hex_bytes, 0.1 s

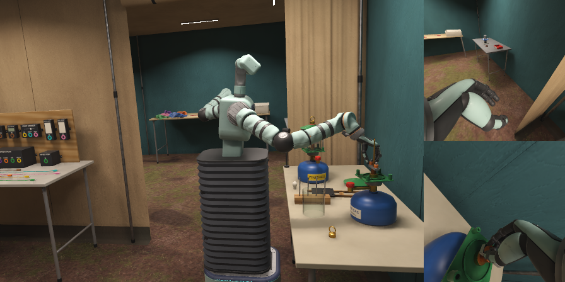R 660 389 1365, -5 98 -21, 96 -1 -28, 8, tips 13 29 105, 18 50 105, 3 50 106. L 237 251 2480, 60 74 -31, -26 -19 -95, 30, tips 13 -18 104, 18 -61 105, 3 -60 105. Base. Camera 638, -1 18 98, 100 7 0

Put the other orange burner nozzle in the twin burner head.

7FF7FC806800800800FFF8008008008008008008008008008008008008008008009FF800800800800800800800800800800800800
